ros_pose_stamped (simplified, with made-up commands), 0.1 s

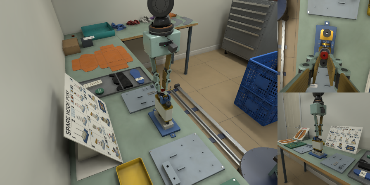R 720 -366 208, 0 1 -100, 100 -2 0, 21. Base. Camera 998 182 647, -23 -76 -61, -93 35 -8
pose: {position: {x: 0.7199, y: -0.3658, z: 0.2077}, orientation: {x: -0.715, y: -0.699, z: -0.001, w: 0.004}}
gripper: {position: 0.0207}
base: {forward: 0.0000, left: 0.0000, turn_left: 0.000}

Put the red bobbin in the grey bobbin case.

pose: {position: {x: 0.7210, y: -0.3673, z: 0.1996}, orientation: {x: -0.709, y: -0.706, z: 0.000, w: 0.000}}
gripper: {position: 0.0141}
base: {forward: 0.0000, left: 0.0001, turn_left: 0.000}
